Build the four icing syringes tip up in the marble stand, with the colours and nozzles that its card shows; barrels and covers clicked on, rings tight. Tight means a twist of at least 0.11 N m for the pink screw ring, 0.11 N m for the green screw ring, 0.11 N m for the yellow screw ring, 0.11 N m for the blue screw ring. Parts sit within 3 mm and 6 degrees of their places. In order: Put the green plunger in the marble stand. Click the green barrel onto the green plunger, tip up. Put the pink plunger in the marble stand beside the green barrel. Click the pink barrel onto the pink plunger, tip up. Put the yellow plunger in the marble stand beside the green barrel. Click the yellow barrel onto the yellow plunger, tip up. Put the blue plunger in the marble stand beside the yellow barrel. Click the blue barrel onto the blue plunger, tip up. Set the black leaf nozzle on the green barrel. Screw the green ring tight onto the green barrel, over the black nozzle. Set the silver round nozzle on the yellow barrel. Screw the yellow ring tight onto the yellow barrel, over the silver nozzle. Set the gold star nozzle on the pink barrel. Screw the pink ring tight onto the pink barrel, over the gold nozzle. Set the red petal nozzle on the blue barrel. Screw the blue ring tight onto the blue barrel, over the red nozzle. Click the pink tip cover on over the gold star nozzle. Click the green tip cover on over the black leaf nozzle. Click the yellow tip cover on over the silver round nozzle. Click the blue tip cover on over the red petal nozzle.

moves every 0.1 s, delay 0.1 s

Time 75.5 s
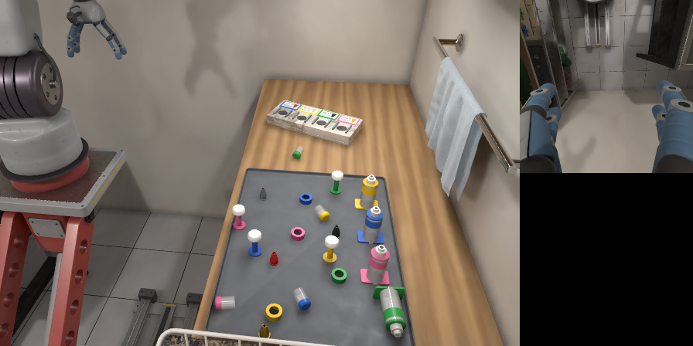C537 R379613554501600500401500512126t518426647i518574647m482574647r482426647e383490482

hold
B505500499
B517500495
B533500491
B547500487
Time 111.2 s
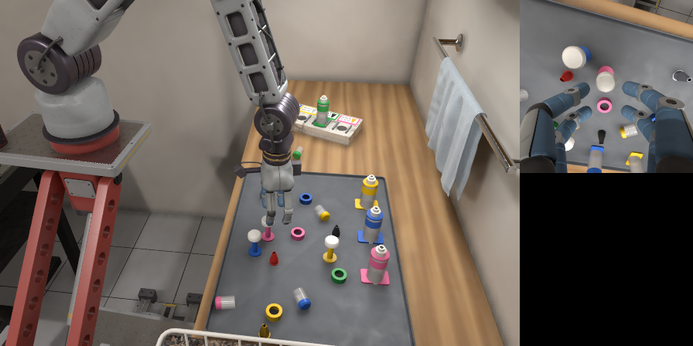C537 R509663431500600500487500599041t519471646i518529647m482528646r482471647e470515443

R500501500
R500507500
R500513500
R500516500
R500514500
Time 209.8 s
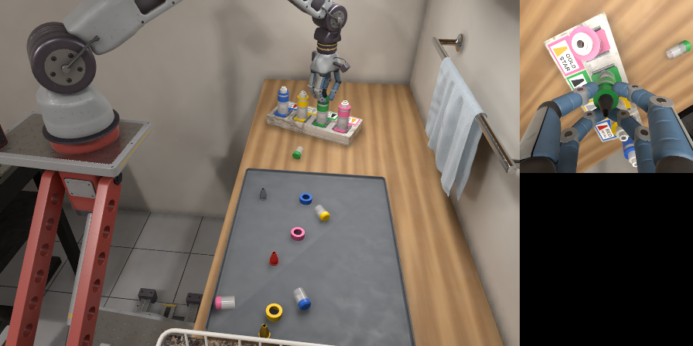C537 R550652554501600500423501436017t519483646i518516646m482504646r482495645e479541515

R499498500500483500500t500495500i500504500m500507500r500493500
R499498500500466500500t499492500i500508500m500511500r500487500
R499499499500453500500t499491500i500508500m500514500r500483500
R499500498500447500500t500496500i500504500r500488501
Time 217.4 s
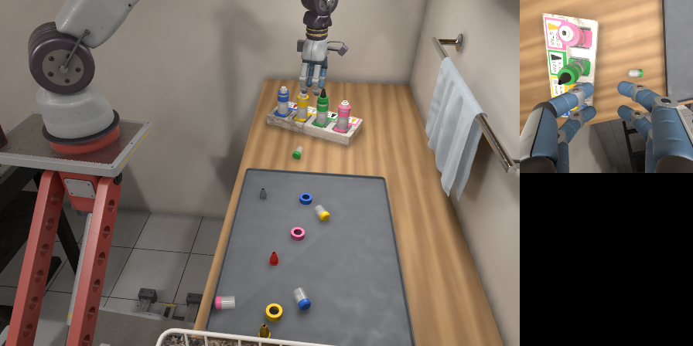C537 R538637535500600500462500407030t518477646i518523647m482523646r482477647e469518503

R470526452500512500500
R470526452500513500500
R470525452500513501500
R470526451499513501500
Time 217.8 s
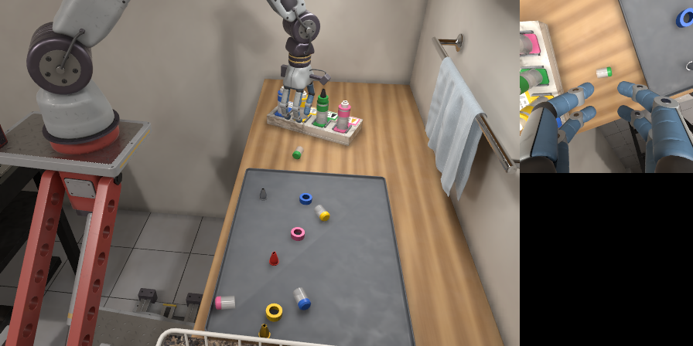C537 R525648514501600500446501416030t518477646i518523647m482523646r482477647e468513494

R470525451499513500500
R470525452500513500500
R470526452500512500500
R471526452499511500500
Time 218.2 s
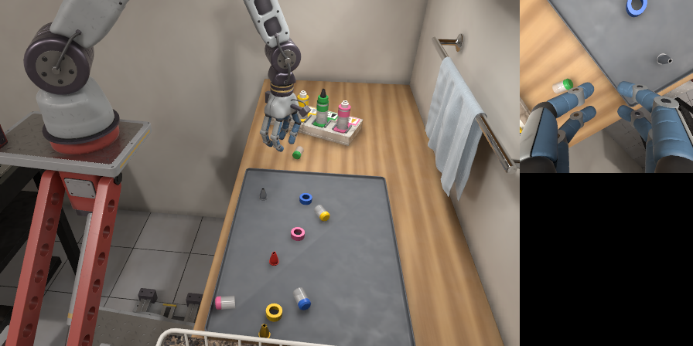C537 R513658494500600501431500427030t518477646i518523647m482523646r482477647e470512484

R473523456499509500500
R476520461500507500500
R483514473500504500500
R489509484499503500500
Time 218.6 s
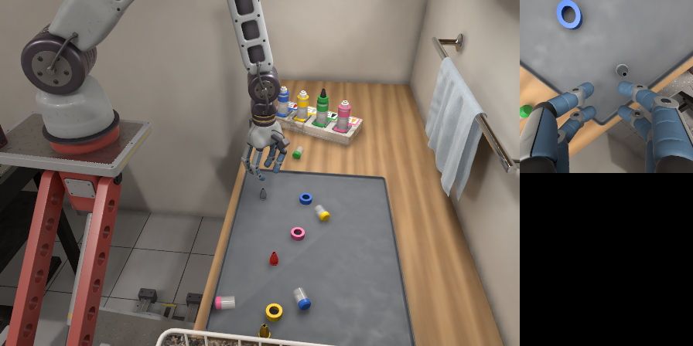C537 R501668476500600501422501437030t518477646i518523647m482523646r482477647e474515473

R495504493
hold
hold
hold
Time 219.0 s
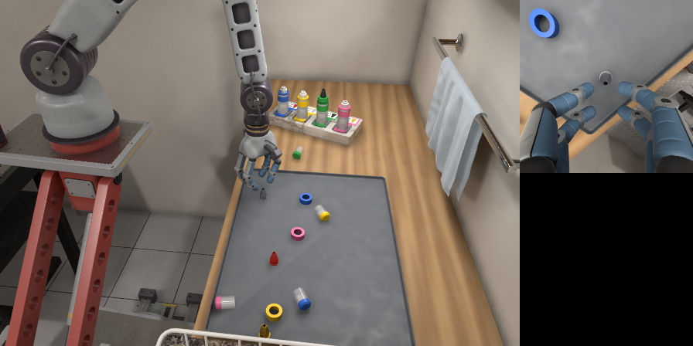C537 R498671471500600500421500439030t518477646i518523647m482523646r482477647e475517470

hold
hold
R501500500
hold
hold
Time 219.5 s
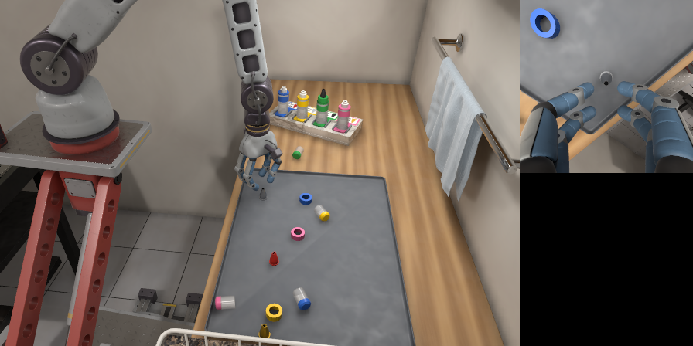C537 R499670471500600500421500439030t518477646i518523647m482523646r482477647e475517470

hold
R500510500
R500520499
R500525499
R499521499
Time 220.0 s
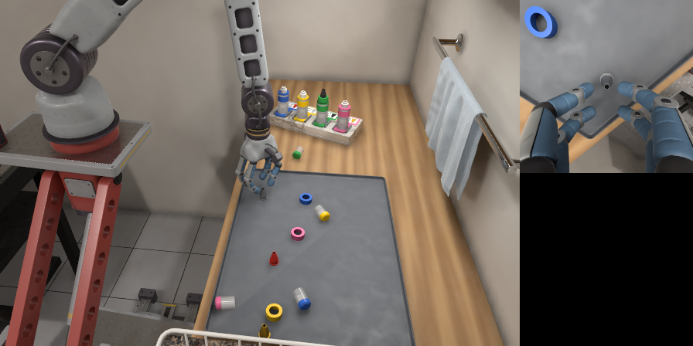C537 R499675471500600500421500439030t518477646i518523647m482523646r482477647e478520470

R500513500
hold
hold
hold
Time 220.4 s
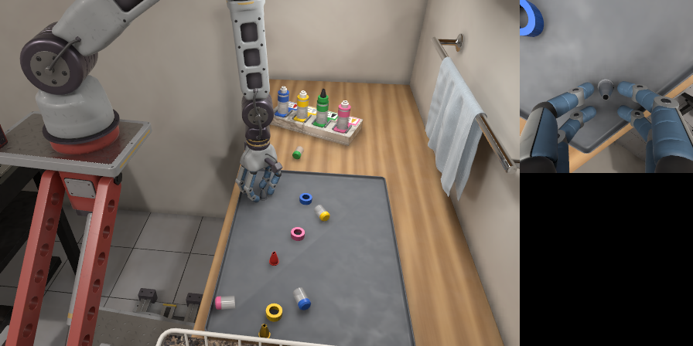C537 R499680471500600500421500439030t518477646i518523647m482523646r482477647e482525470

Rt500503500i500496500m500497500r500503500
Rt500505500i500495500m500496500r500505500
Ri500495500m500496500r500505500
Rt500505500i500495500m500496500r500505500
Rt500504500i500495500m500496500r500505500
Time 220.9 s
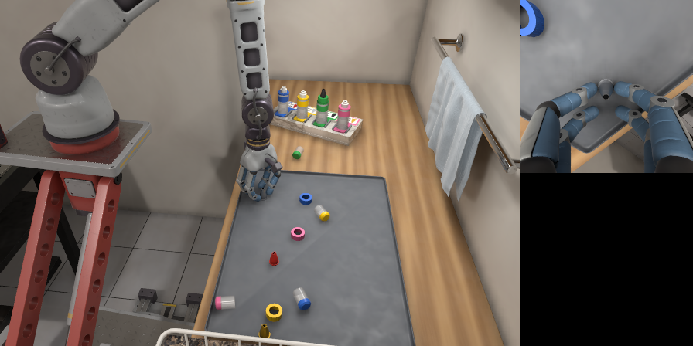C537 R499680471500600500421500439020t518482646i518518647m482520646r482482647e482525470

Rt500504500i500495500m500496500r500505500
Rt500499500i500499500m500496500r500505500
Rt500499500m500496500r500505500
Ri500500499m500496500r500505500
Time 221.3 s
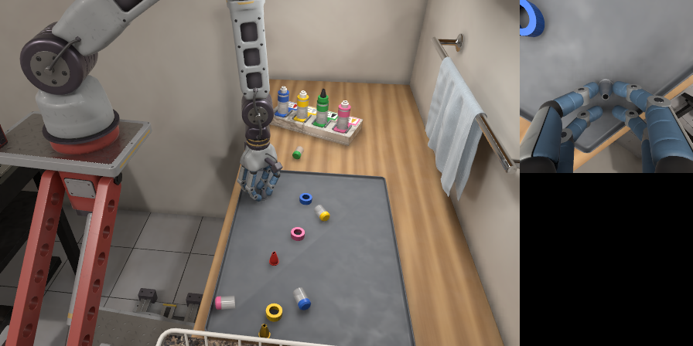C537 R499680471500600500421500439017t518483647i518516647m482515646r482487647e482525470

Rm500495500r500505500
Rm500495500r500505500
Rm500495500r500505500
Rm500495500
